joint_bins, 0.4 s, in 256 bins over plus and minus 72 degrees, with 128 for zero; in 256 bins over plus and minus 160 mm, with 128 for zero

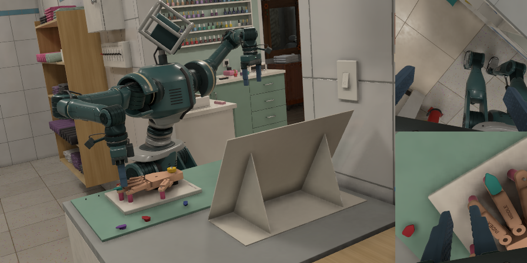R joints 65 100 -68 93 -85 87 -53, 315 -589 99, 0 2 -100, -72 69 1, 22. L joints -9 120 36 124 -51 92 -133, 307 281 278, 0 0 -100, 0 -100 0, 110. Torso joints 387. Base. Camera 1290 -1471 529, -59 78 -22, 81 58 -11

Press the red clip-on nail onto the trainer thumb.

134 95 132 85 113 135 179 79 128 128 128 128 128 128 128 255 129 128 128 128
